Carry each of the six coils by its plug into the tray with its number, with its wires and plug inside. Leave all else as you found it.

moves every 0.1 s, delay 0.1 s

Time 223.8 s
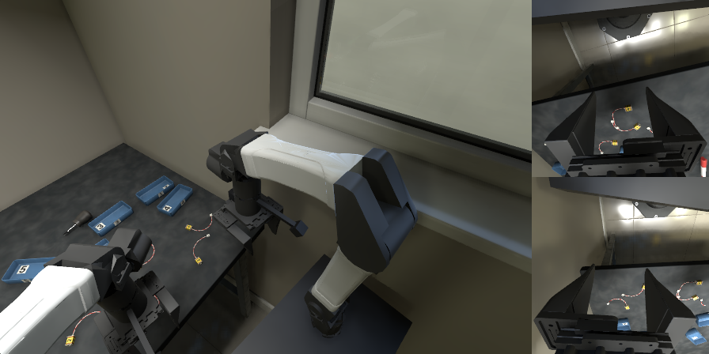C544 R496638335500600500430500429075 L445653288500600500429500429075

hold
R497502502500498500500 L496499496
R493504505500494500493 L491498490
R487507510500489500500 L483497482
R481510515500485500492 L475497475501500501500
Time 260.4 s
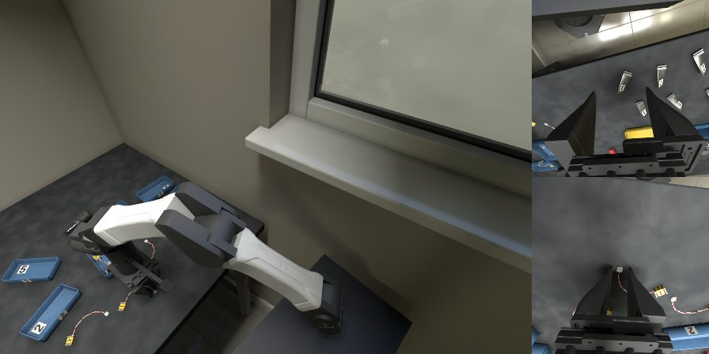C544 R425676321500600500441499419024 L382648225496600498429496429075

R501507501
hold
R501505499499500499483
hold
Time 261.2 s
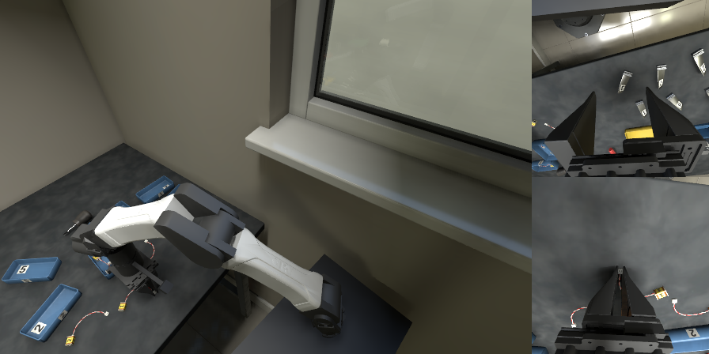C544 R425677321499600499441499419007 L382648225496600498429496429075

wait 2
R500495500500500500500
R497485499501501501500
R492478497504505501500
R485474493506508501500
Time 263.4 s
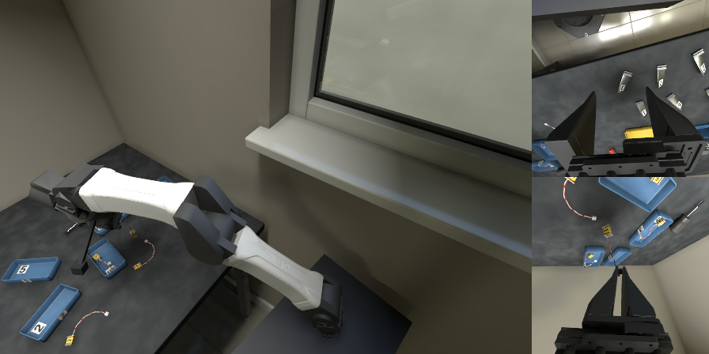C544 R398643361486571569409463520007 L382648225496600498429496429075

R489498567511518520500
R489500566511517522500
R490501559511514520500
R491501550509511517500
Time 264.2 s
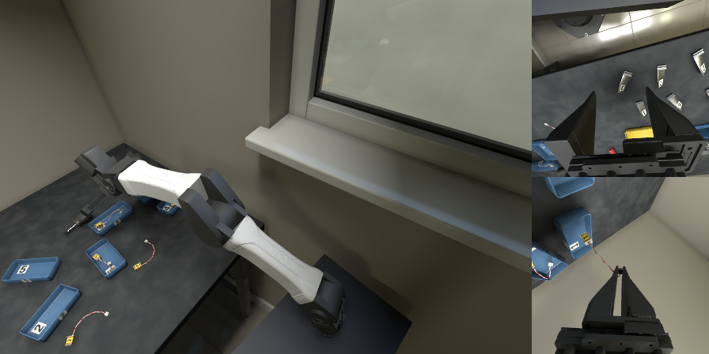C544 R391641400485546587445423532007 L382648225496600498429496429075

hold
hold
R501507501
R502515501
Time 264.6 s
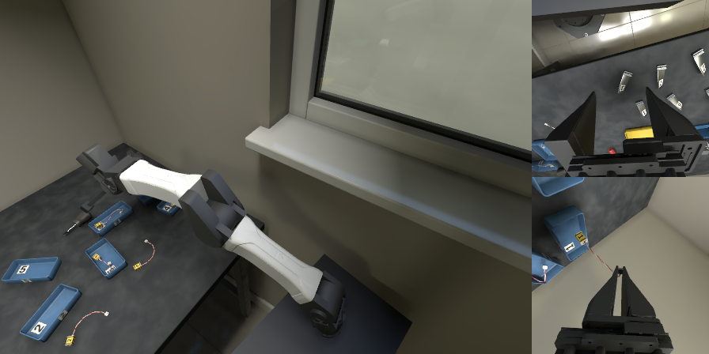C544 R390641401485546587445422531007 L382648225496600498429496429075

R505530502500501498500
R506537501499501497500
R509533508498501497500
R509526513498500497500
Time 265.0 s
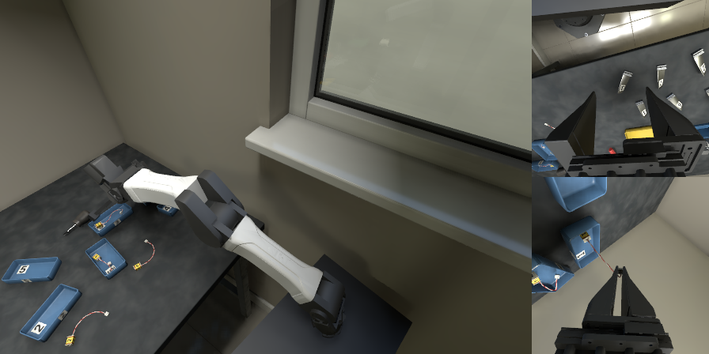C544 R392654401487548587443425533007 L382648225496600498429496429075

R513520521497500496500
R518519526495499495500
R520520529493499495500
R520522527492498497500
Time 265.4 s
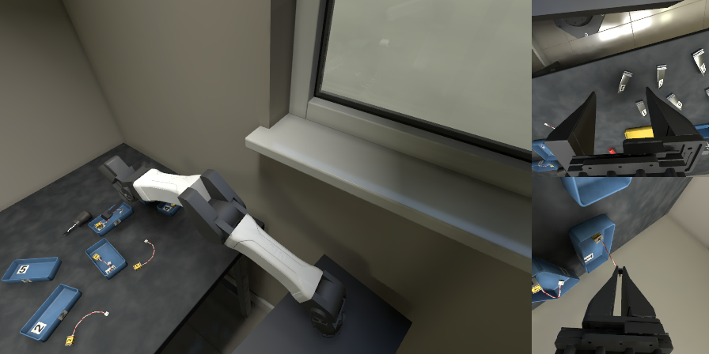C544 R397659409489552585439429536007 L382648225496600498429496429075

R514522520489497501500
R507521511487496506500
R498518503486496509500
R495518497486496510500
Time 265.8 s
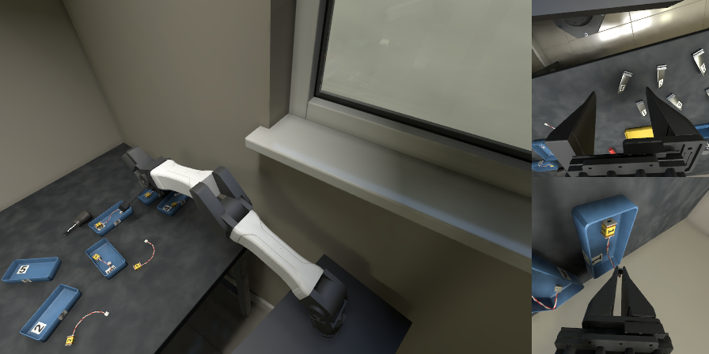C544 R402667416483563576440432543007 L382648225496600498429496429075

R494515496489496509500
R496513496492497506500
R498509498
hold
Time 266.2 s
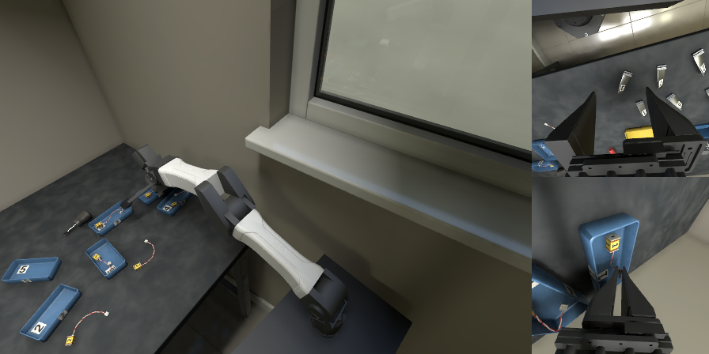C544 R399671415472570566445432549007 L382648225496600498429496429075

hold
hold
R500500499500500500500
hold
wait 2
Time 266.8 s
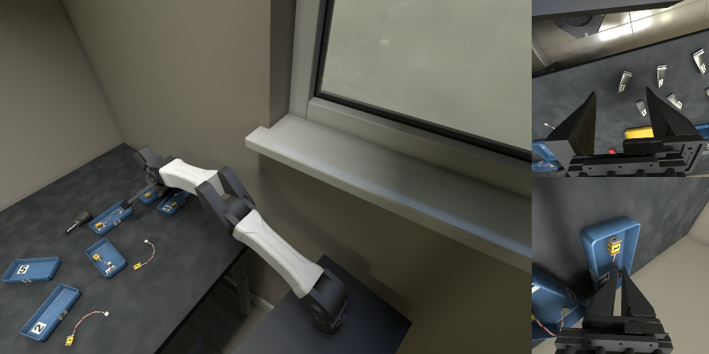C544 R399671414472570566445432549007 L382648225496600498429496429075

hold
R500499501500500500507
hold
hold
hold
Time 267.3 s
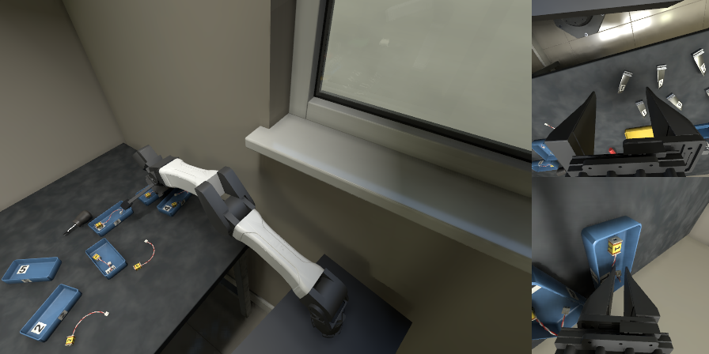C544 R399671414472570566445432549014 L382648225496600498429496429075

R500499499
R502493497
R505486495500499498500
R505480489500496496500
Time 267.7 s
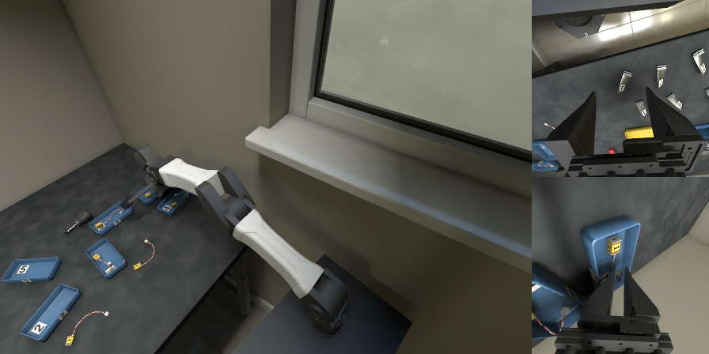C544 R399670413473571565444433549014 L382648225496600498429496429075

R503476485500492494500
R501475480500488492500
R501477476501484489503
R502486474500480486500
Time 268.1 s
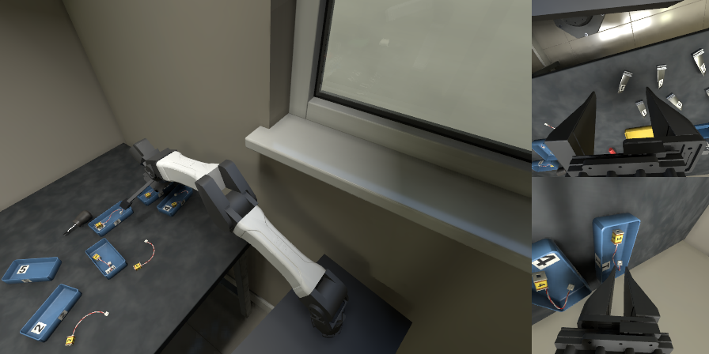C544 R401663407472574562433439542014 L382648225496600498429496429075

R503494473500477484500
R502492473501476485500
R502489473502475486500
R502491472502474487500
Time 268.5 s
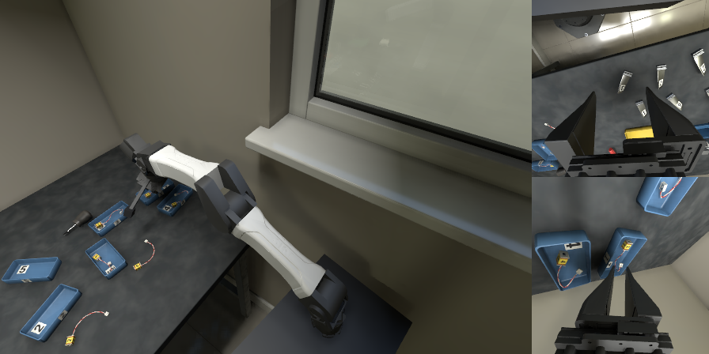C544 R402661397471579553412455518017 L382648225496600498429496429075

R502493472503474488503
R502495472503474489500
R503496472503473489500
R502499474502473489500
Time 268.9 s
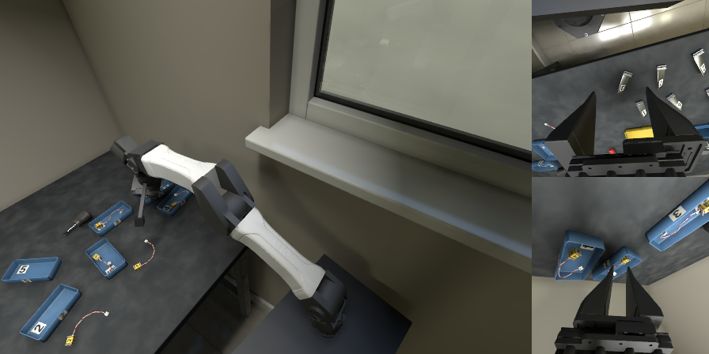C544 R403660386467583545406471484020 L382648225496600498429496429075

R503502474502472488503
R503502474502472489500
R503503475502472490500
R503507474501472490500
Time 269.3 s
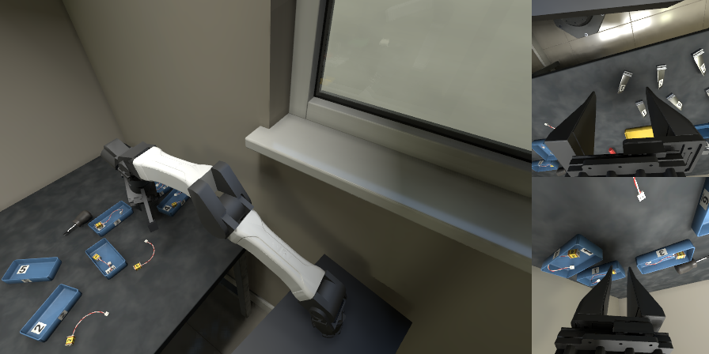C544 R404661377465587535415486449023 L382648225496600498429496429075

R504509474500471489500
R503511474500472490500
R502513476500474492503
R501514479499478493500
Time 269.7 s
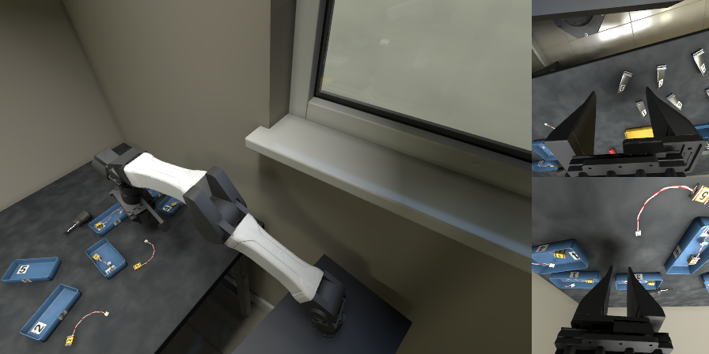C544 R406664367466591522438496421023 L382648225496600498429496429075

R501513483499482494500
R500508488500486496500
R501504492500491499500
R500502496500495500500
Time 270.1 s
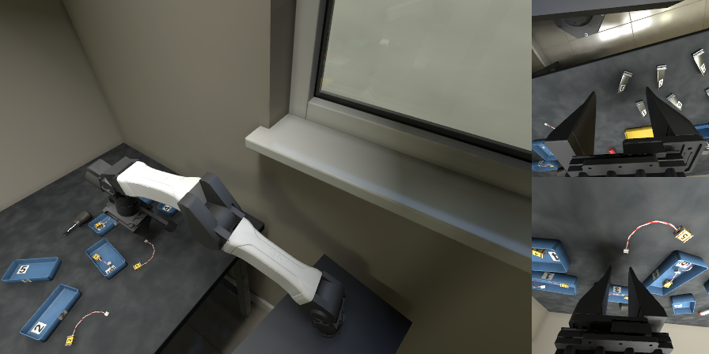C544 R406667361468593515458500409026 L382648225496600498429496429075

R501502497
hold
hold
R499510496499500499500
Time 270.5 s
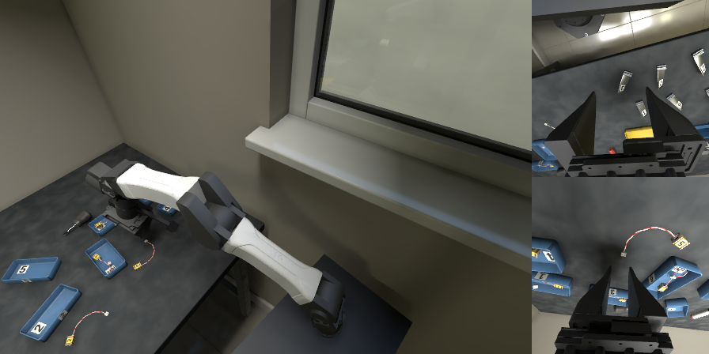C544 R406668361468594514460500409026 L382648225496600498429496429075

R498521494
R498525494
R499522496
R499517498
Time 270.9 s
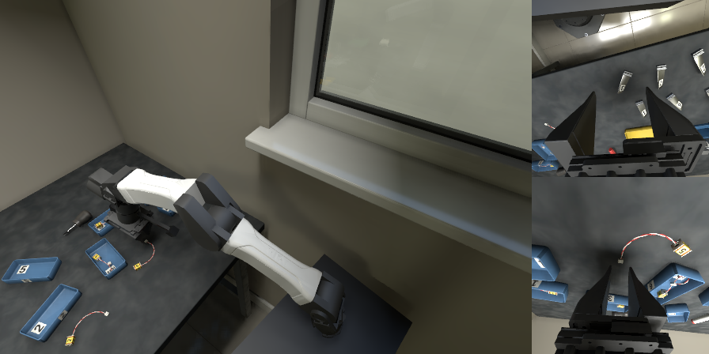C544 R406675359468594513460499409026 L382648225496600498429496429075

R498512499
R499508499
R500509499
hold
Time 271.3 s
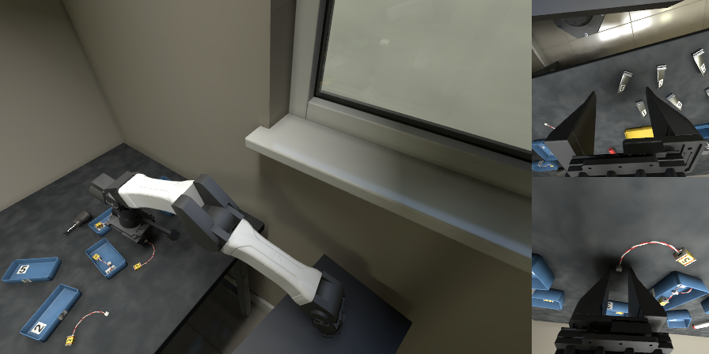C544 R406676360468594513460499409026 L382648225496600498429496429075

hold
R499511499
R499512500499500499481
hold
R498511498
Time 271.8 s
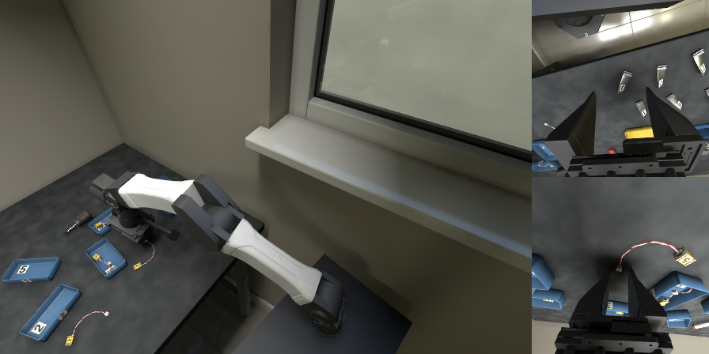C544 R406677360468594513460499409010 L382648225496600498429496429075

R499512498500500499497
hold
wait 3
R505504497500505500500
R510496493501510500500
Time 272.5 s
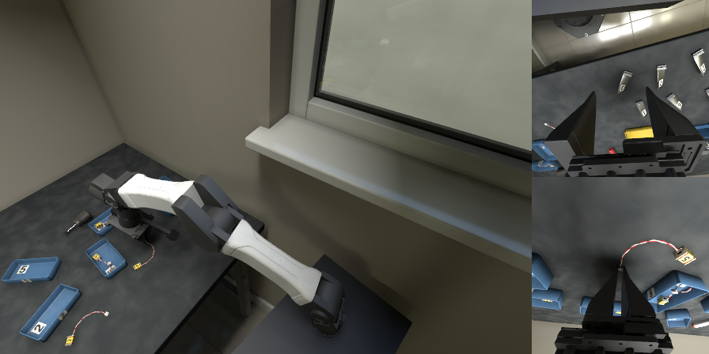C544 R405676359468594513459499409007 L382648225496600498429496429075

R516493486500517499500
R517490480500522499500
R515490477500526500500
R513490477501528501500
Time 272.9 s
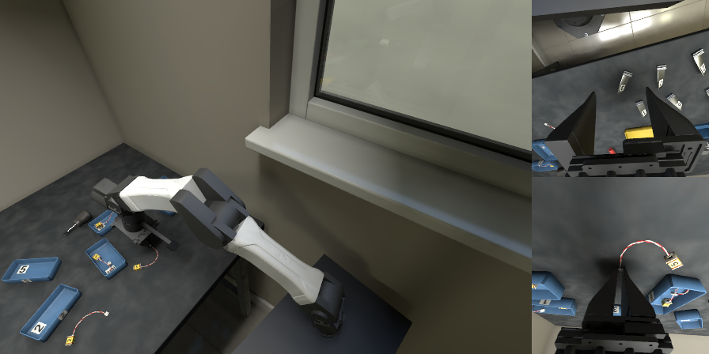C544 R412676353474594520438500421007 L382648225496600498429496429075

R512493477501528501500
R514496476501528501500
R514499472500528501500
R514501468500526500500
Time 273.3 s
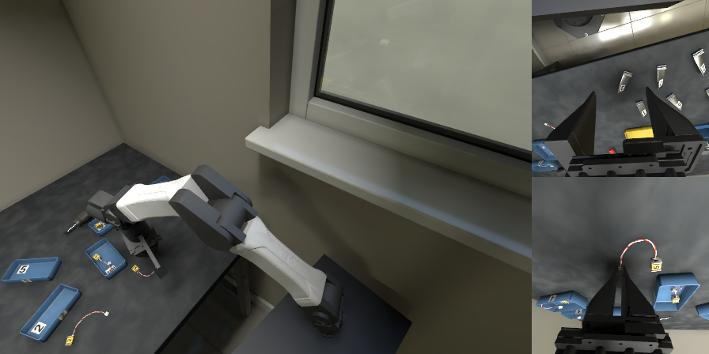C544 R417674344483594529414500450007 L382648225496600498429496429075

R514501464501523500500
R514500461501521500500
R513499461501519501500
R510499463501516501500
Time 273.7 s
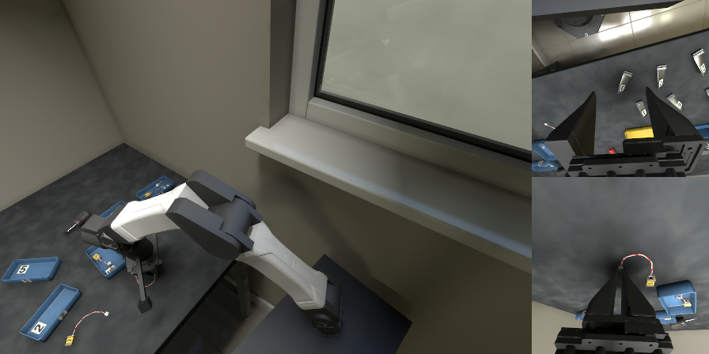C544 R422675330493594533402500479007 L382648225496600498429496429075

R509501470500512500500
R506504478500508500500
R504507486500505500500
R502507494
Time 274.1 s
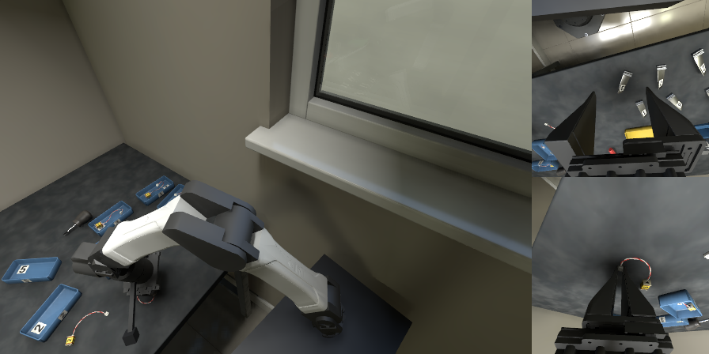C544 R425676319497594534400500494007 L382648225496600498429496429075

hold
R501504497500500499500
hold
hold
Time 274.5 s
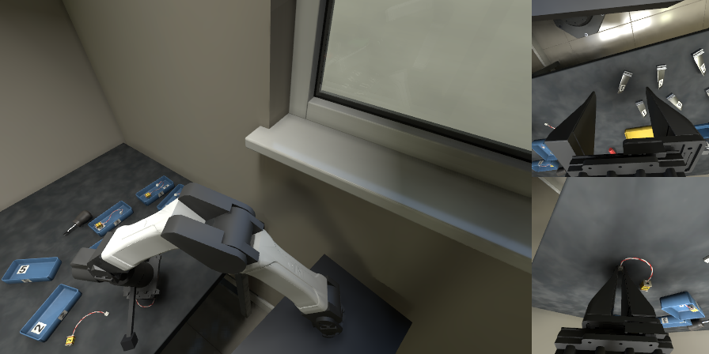C544 R425677318498594535400500495007 L382648225496600498429496429075

R500504498500500500507
hold
hold
hold
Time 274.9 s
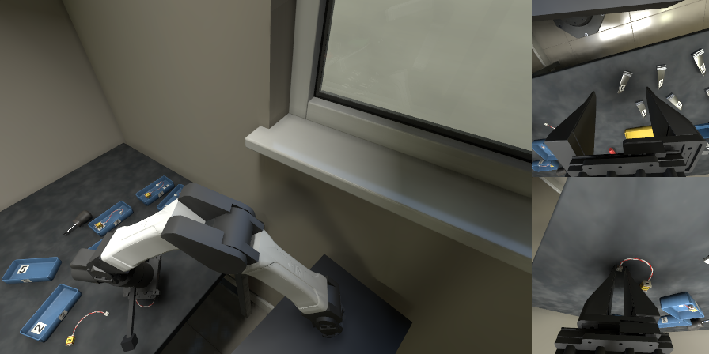C544 R425677318498594535400500495014 L382648225496600498429496429075

R501503498 L501500501
R502496497499501500500 L502502508500499500500
R505488496498501500506 L503503516501496501493
R513480498497500500500 L505506529501495502500
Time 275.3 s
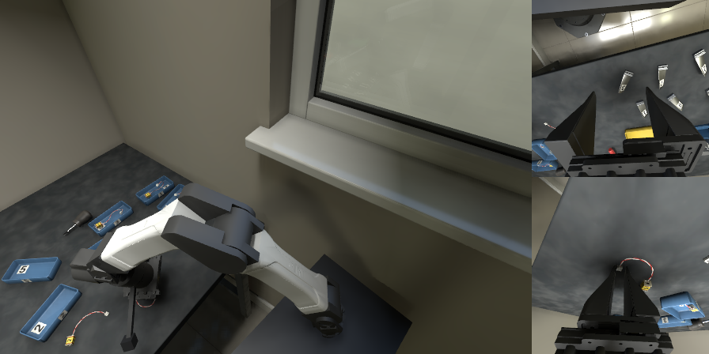C544 R426675318499594534400500496020 L383649228496600498431496428068

R521474500496499500509 L506507540502493504492
R532469505495500500500 L507511553503491505500
R542468509493500500511 L508513561503489506493
R553472512492500500500 L509514565503489506500
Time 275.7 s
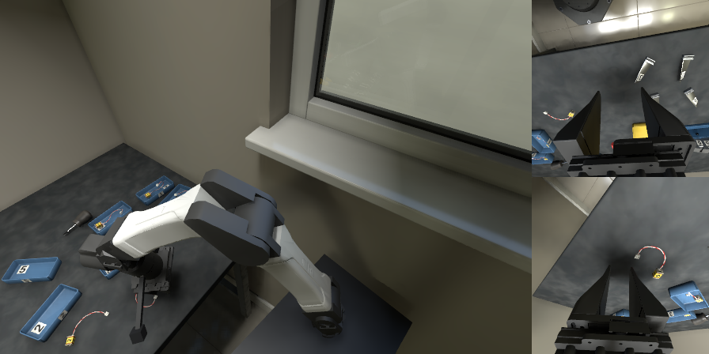C544 R437664320499596528400500495040 L386653247490599501440494420053

R560477513491500499512 L511513565504489506492
R563480513490500499500 L513512564504489506500
R562480513489500499512 L515511563504489505493
R562480514489500499500 L516511563504489505500
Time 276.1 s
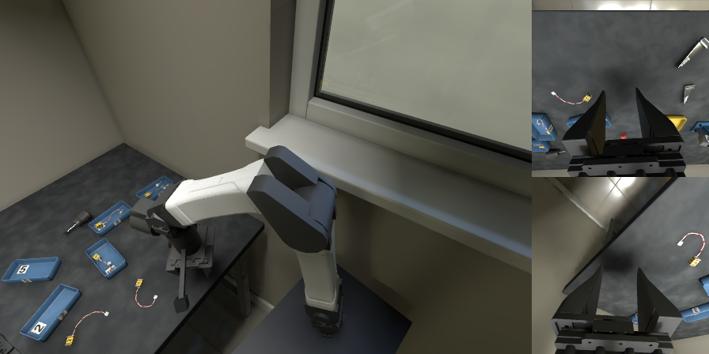C544 R461656326499599515400500495064 L390657272482598504453495412038

R561481514490499499507 L515512562504489505493
R556484512491499500500 L514516560503489505500
R548487508492500500504 L513519556503490504496
R537490506494500500500 L512520549503491504500
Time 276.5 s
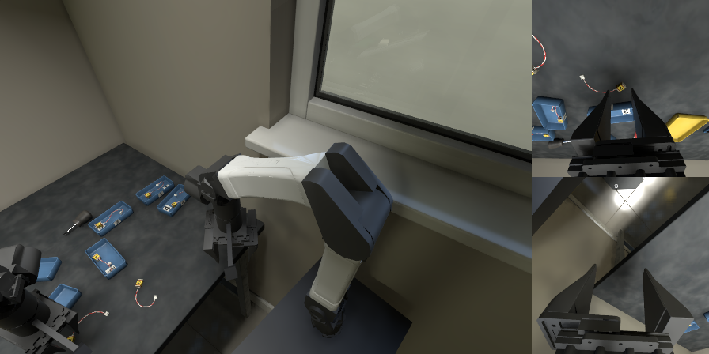C544 R482649331500600503400500495075 L395662296474596506467497405027

R526493504495500500500 L510518540503493503500
R515496502 L507515530502495502500
L505512520501497501500
R502499499 L503508510
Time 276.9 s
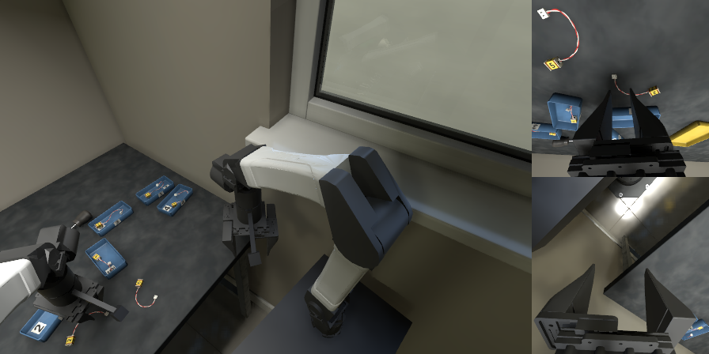C544 R489647333500600499400500495075 L398668308471595508475500403027

L501504503499499501497
L500502501499500501497
L500502501500500500500
R501499499500500500500
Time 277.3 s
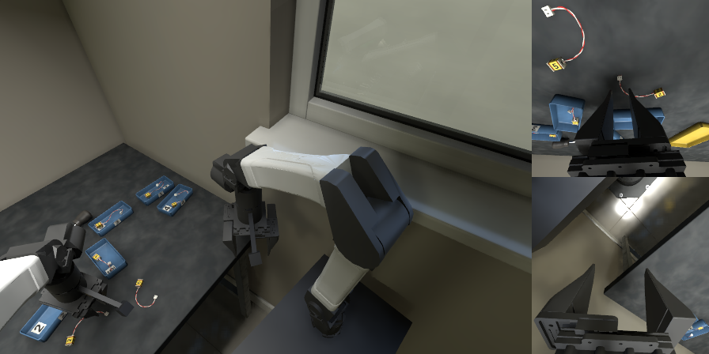C544 R489647333500600499400500495075 L398669309470595507476500403024

L502502500
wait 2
L501511498499500500500
L501518497
L500521497498500500500
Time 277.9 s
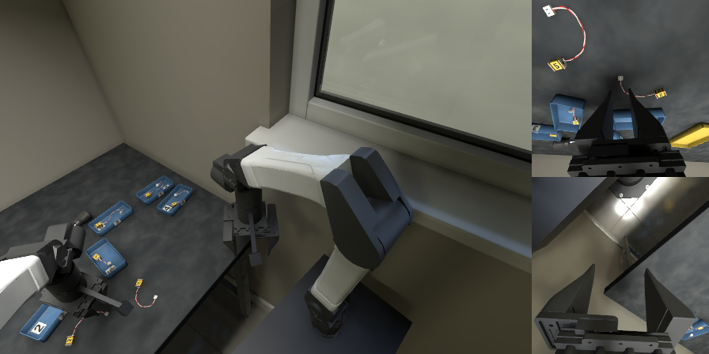C544 R489647333500600499400500495075 L398670309470595507475500403024

L500517499
L500513500
L501510500
L501509500
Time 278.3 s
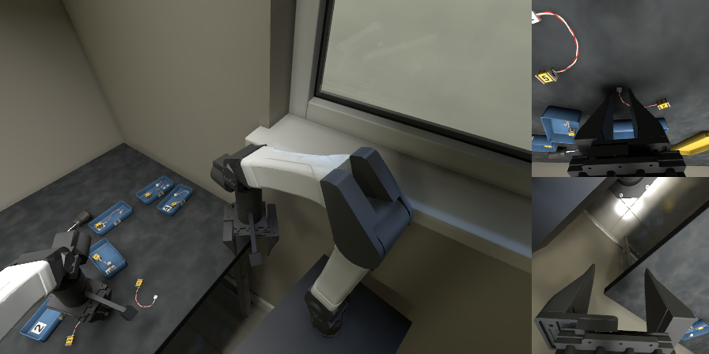C544 R489647333500600499400500495075 L398676309470595506475499403024

L501508499
hold
L501507499499500500482
hold
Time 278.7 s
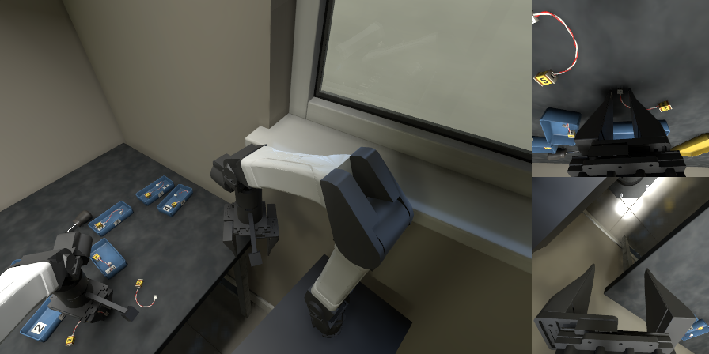C544 R489647333500600499400500495075 L398676309470595506475499403022

hold
L500506500500500500497
hold
L502507500
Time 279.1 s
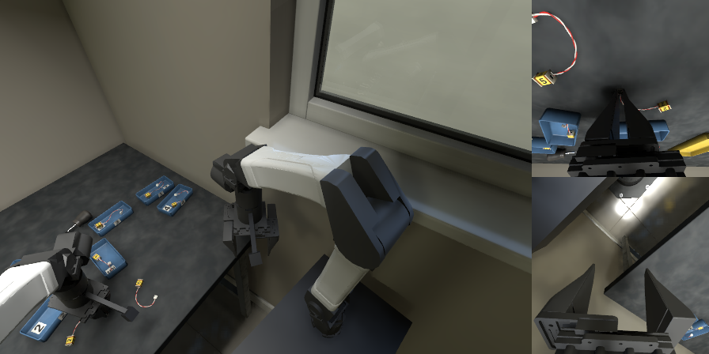C544 R489647333500600499400500495075 L398676309470595506475499403007

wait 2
L500499499500502500500
L499490499500504501500
L497484496499509501500
L493479493498513501500
L490475490497518501500
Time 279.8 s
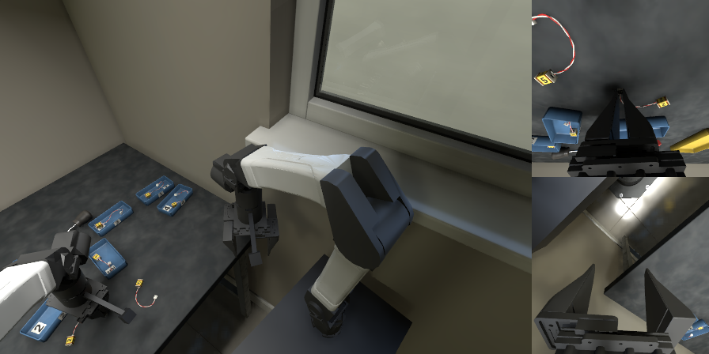C544 R489647333500600499400500495075 L397673308470595507468497405007

L486472485497521502500
L483473482496524503500
L482475480495527504500
L482477480494528504500
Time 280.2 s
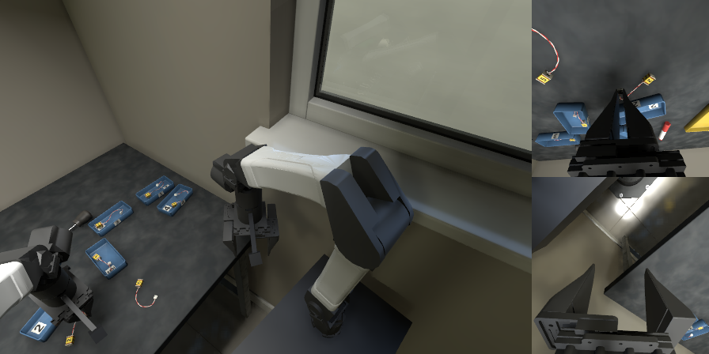C544 R489647333500600499400500495075 L392663302470595511442491419007

L483478479494528504500
L485477482494528504500
L488475485494527505500
L491472488495528505500
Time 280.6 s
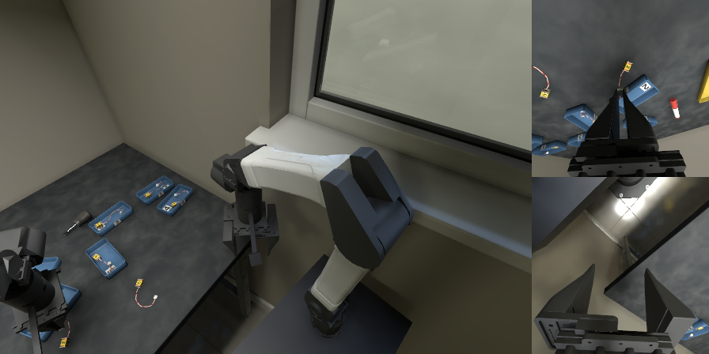C544 R489647333500600499400500495075 L385655295469594515417481448007

L493471490495528505500
L493472493494528506500
L492474497494527506500
L487478502494527506500
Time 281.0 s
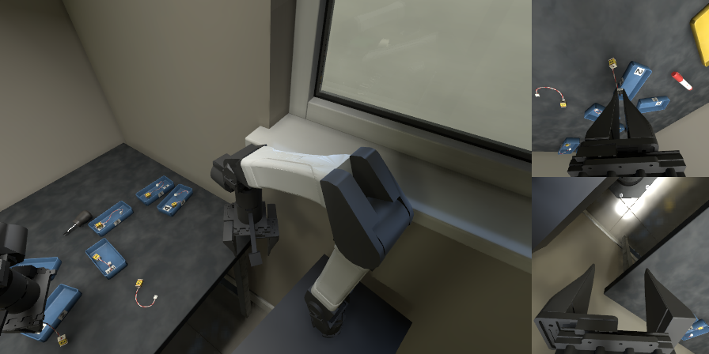C544 R489647333500600499400500495075 L383645292469593519405472484007

L482482506495527506500
L478489509495528507500
L474495509494527507500
L470499510494527508500
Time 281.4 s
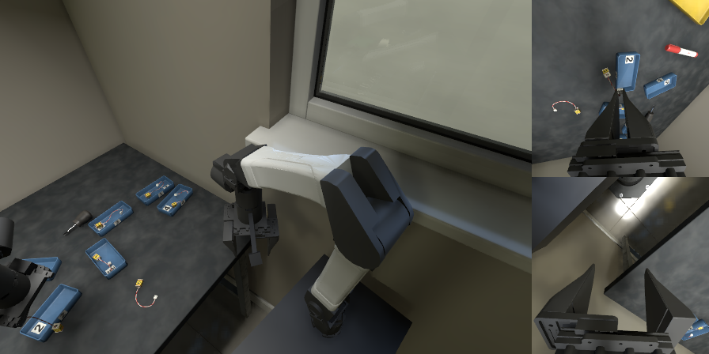C544 R489647333500600499400500495075 L376640294469592523409464522007

L469500511494526508500
L472500511495523507500
L476500510495520505500
L482500508496515504500
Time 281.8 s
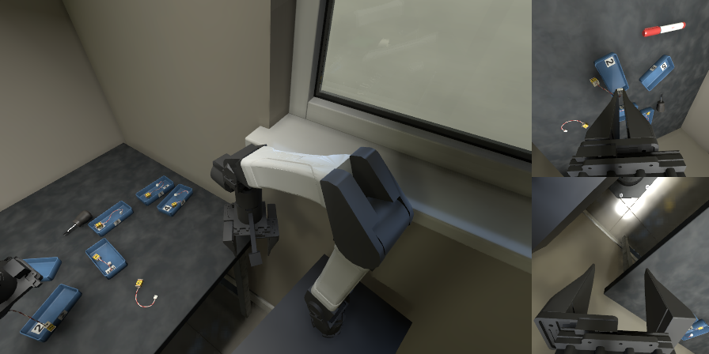C544 R489647333500600499400500495075 L365639297468591526426459553007

L487500506498511503500
L493500503499506502500
hold
hold
